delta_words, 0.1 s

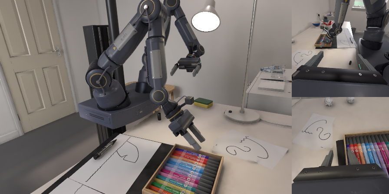R 168 391 564, 59 73 -35, -51 0 -86, 46. L 174 209 906, -51 37 -78, -83 4 56, 110. Camera 1179, -2 34 94, 100 7 0

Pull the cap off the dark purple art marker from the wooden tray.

R down 7 near 1 L right 0 tipaway 0
